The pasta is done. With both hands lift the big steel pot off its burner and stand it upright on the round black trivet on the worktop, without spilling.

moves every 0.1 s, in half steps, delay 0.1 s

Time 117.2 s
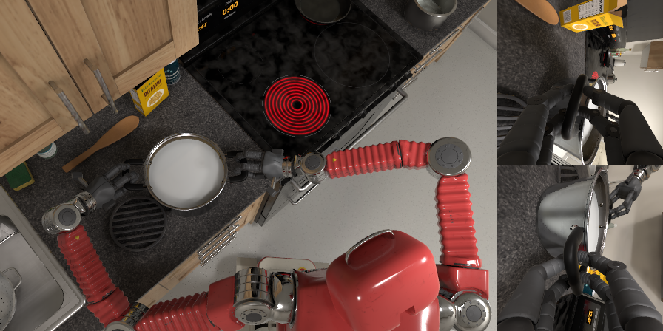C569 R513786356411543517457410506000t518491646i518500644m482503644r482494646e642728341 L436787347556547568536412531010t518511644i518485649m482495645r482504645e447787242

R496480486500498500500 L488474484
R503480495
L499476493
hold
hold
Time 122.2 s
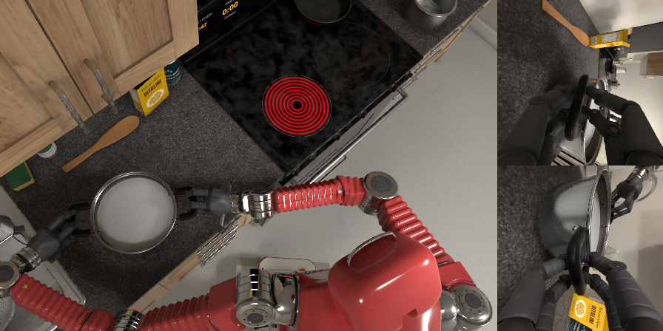C569 R478796330410543511457410503000t518492646i518501643m482503645r482494646e612772332 L401796315550546573536412532009t518514644i518489648m482495645r482504645e446782239

hold
L499490497
R505488498 L500488496
hold
R504490497i500471478 Lm500534475r500467475
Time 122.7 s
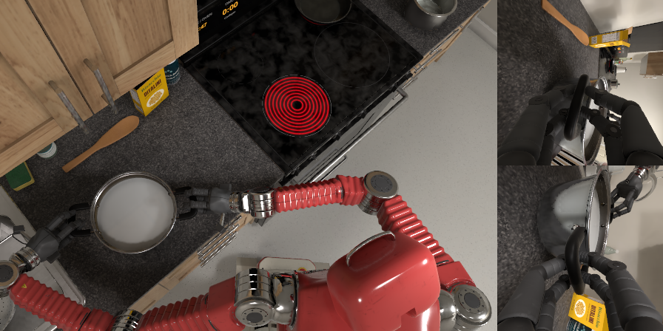C569 R478796330410543511457410503000t518491646i518500643m482503644r482494646e613772332 L401796315550547573535412532009t518514643i518488648m482495645r482504645e446782238

Rt500527483m500468476r500536473 Lt501477488
Ri500472478m500469476r500535473 Lm500533474r500468475
R502498496t500514491i500485489m500483488r500520487 L501498498t500487494i500526487m500519488r500482488
Rt500498499i500502499m500501499r500499499 Lt500499499i500503499m500499499r500501499
R504496497t500495500i500504500m500504500r500496500 L501496498t500501500i500499500m500495501r500504501
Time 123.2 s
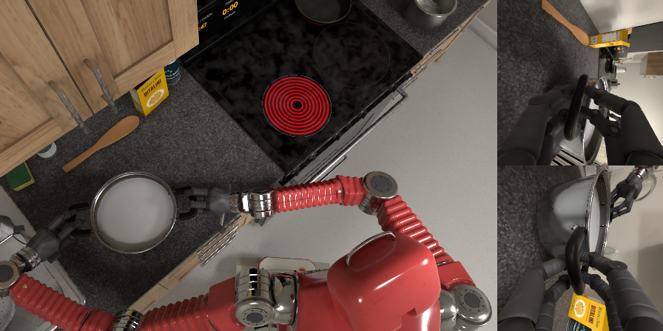C569 R478796330410543511457410503000t518491646i518501643m482504644r482494645e612772332 L401796315550546573536412531010t518514644i518488648m482495645r482505644e446782238

Rt500495501i500504501m500504501r500495501 Lt500501500m500495501r500504501
Ri500504501m500504500 Li500500499r500504500
Rm500502500 Lt500501500m500498500
Rt500497500i500504501m500504500r500497500 Lt500505500i500497499m500496500r500504500
Rt500493500i500510502m500509501r500492500 Lt500510501i500494498m500491500r500509501
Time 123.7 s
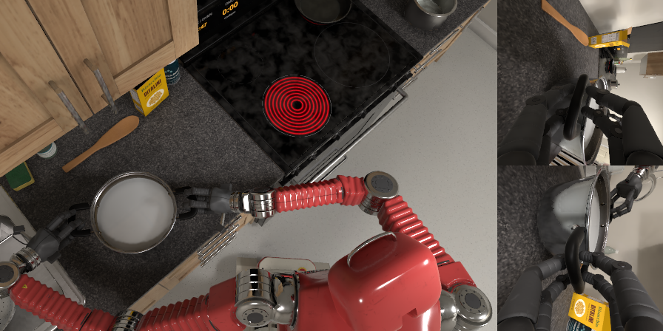C569 R478796330410543511457410503005t518486646i518506644m482509644r482489646e613772332 L401795315550546573536412532015t518516644i518485648m482489645r482510645e446782238

Rt500491500i500514502m500512502r500489500 Lt500509502i500491498m500489501r500512502
Rt500494500i500513502m500510502 Li500495499
Rt500498500r500495500 Lt500501502i500498500
Li500501500
Lt500498501
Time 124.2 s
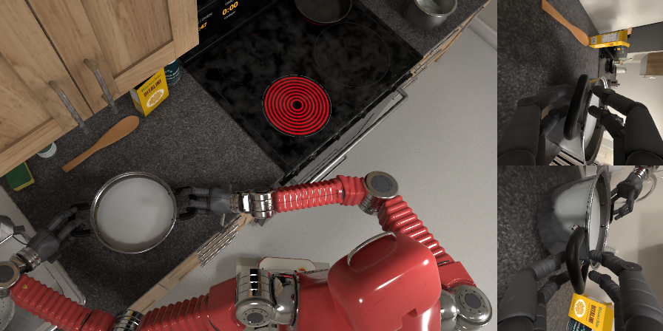C569 R478796330410543511457410503028t518477646i518521646m482521646r482478646e612772332 L401795315550546573536412532031t518525646i518478647m482479646r482522647e446782238

Lt500498500
Rt500501500r500501500 Lt500497500m500501500r500499500
hold
R503500499t500497500i500504500m500505500r500497500 L497500496t500503500i500496500m500496500r500504500
R507504495t500493500i500508500m500508500r500493500 L493502492498500499500t500507500i500492500m500492500r500508500
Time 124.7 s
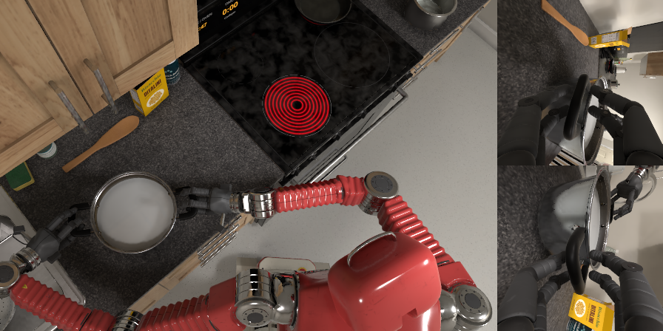C569 R478796330410543511457410503027t518478646i518522646m482521647r482478646e612772332 L401795315550546573536412532028t518522647i518478647m482479646r482521647e446782238

R517500493t500489500i500510500m500511500r500489500 L489494483t500510500i500489500m500489500r500511500
R532484492t500489500i500512500m500511500r500488500 L487474468t500511500i500488500m500488500r500512500e495478484
R543466491t500490500i500510500m500510500r500489500 L490452459500498500500t500510500i500490500m500489500r500510500e495468470
R554454488i500507500m500507500 L501432455r500507500
R556446484 L510426460
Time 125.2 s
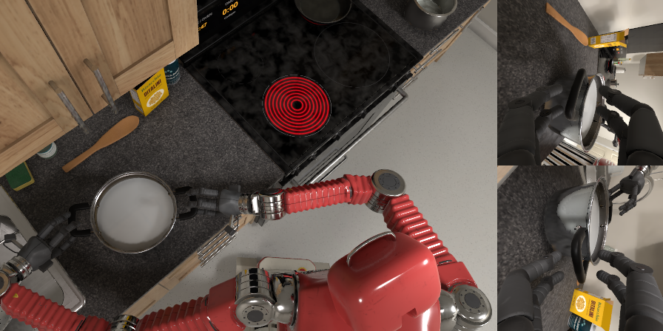C569 R486792328410543511457410503056t518464646i518536646m482535647r482464646e618773334 L399789307549547573535412533056t518537647i518464647m482464646r482536647e445778235

R553442485 L517432468
R546442486 L518444478
R538448484 L515462485
R527460487 L508478493
R517472493e513476509 L504490497
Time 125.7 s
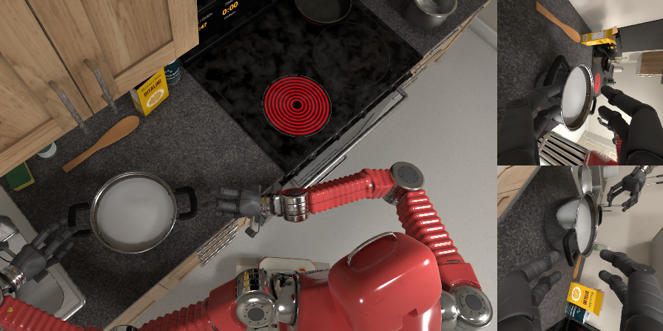C569 R498778324410543511457410503060t518462646i518538646m482538647r482462646e629767338 L403775301549547573535412533060t518538647i518462647m482462646r482538647e446775229

R509484496e508482506
Re504492502 L500498500
hold
hold
hold
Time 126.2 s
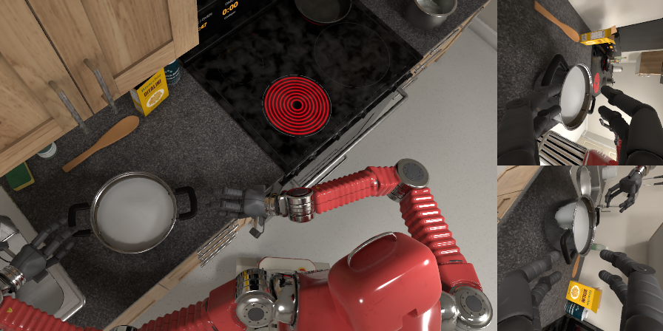C569 R500776323410543511457410503060t518462646i518538646m482538647r482462646e631764339 L403775301549547573535412533060t518538647i518462647m482462646r482538647e446775229

hold
hold
R500498500 L500498500
hold
L500500500
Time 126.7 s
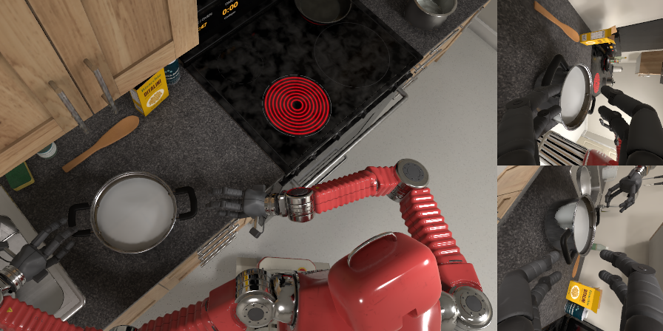C569 R500776324410543511457410503060t518462646i518538646m482538647r482462646e631764339 L403775301549547573535412533060t518538647i518462647m482462646r482538647e445775229

hold
hold
L499490493
L498480487
L497466476
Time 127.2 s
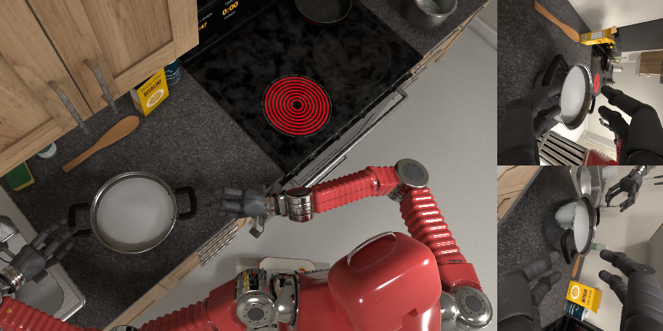C569 R500776324410543511457410503060t518462646i518538646m482538647r482462646e631764339 L403774300549547573535412533060t518538647i518462647m482462646r482538647e446775229

L494456465
L493450458
L494450460500502500500
L495462470
L498476483
